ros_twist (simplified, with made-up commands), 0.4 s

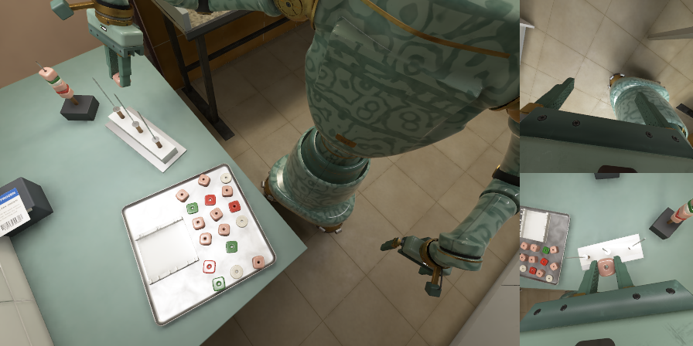R 408 -518 974, 43 -4 -90, -10 -100 -1, 28. L 305 322 674, 0 0 -100, 0 -100 0, 110. Base. Camera 606 -28 1413, -37 -19 -91, -54 84 5

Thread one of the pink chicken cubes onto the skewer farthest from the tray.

right_twist: {linear: {x: 0.008, y: -0.044, z: 0.013}, angular: {x: 0.02, y: 0.01, z: 0.03}}
right_gripper: {position: 0.023}
left_twist: {linear: {x: 0.000, y: 0.000, z: 0.000}, angular: {x: 0.00, y: 0.00, z: 0.00}}
left_gripper: {position: 0.110}
cmd_vel: {linear: {x: 0.000, y: 0.000}, angular: {z: 0.000}}
